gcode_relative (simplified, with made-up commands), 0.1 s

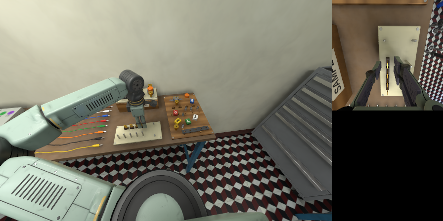R 602 74 48, 0 0 -100, -100 -2 0, 32. Base. Head -7 47. Camera 235 -9 517, 68 -8 -73, -12 -99 0

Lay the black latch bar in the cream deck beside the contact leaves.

G91 G1 X-1.8 Y-6.0 Z7.9
